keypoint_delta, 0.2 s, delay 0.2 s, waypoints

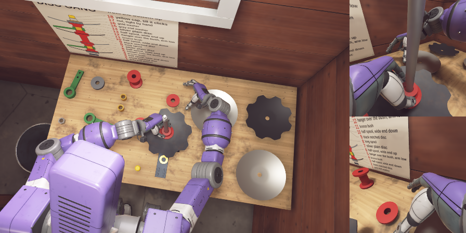R 59 1266 438, -57 82 -2, -2 0 100, 96, tips 15 -12 123, 24 106 124, 7 106 126, -10 40 66. L -36 1240 265, 49 82 -28, -49 -1 -87, 22, tips 14 -21 124, 14 -71 125, 6 -45 63, -10 -43 56. Base. Camera 1349, 0 97 26, 100 0 0

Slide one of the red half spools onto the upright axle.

R500499499499499500501500500t500500499i500500500m500500500r500500499 L500523500508500513493500487t501493499i501507499m500501501r500501500 B499500500
